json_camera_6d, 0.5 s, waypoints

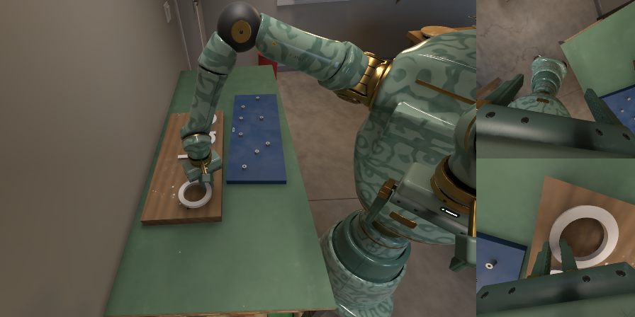R -104 90 785, 6 70 71, -86 40 -32, 17. L 272 122 364, 6 68 73, -75 -45 49, 110. Base. Camera 698, -6 -68 -73
{"right": {"position": [-0.104, 0.090, 0.785], "rotation": [0.504, 0.597, -0.625, -0.862, 0.395, -0.317], "gripper": 0.017}, "left": {"position": [0.272, 0.122, 0.364], "rotation": [-0.659, 0.574, -0.485, -0.749, -0.450, 0.486], "gripper": 0.110}, "base": [0.000, 0.000, 0.000]}

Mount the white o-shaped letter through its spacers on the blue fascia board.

{"right": {"position": [-0.096, 0.044, 0.754], "rotation": [0.731, 0.454, -0.509, -0.680, 0.551, -0.484], "gripper": 0.000}, "left": {"position": [0.272, 0.122, 0.364], "rotation": [-0.659, 0.573, -0.486, -0.749, -0.450, 0.486], "gripper": 0.110}, "base": [0.000, 0.000, 0.000]}
